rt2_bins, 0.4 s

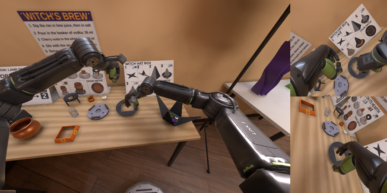R 530 59 119, -2 1 -100, 57 82 0, 44, tips 15 17 124, 24 76 125, 6 76 126, -10 40 66, -22 39 59. L 562 125 300, 14 -3 -99, -98 16 -15, 0, tips 17 -37 106, 19 -57 108, 6 -43 75, -9 -41 66, -21 -39 60. Base. Head -3 41. Camera 110 -1 577, 75 -4 -66, -5 -100 0

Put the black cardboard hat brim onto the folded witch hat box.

0 128 128 128 128 128 128 139 128 128 128 128 128 128 128 128 128 128 128 128 128 128 128 128 128 128 128 128 128 255 128 128 128 128 128 128 128 128 128 128 128 128 128 128 128 154 179 105 128 128
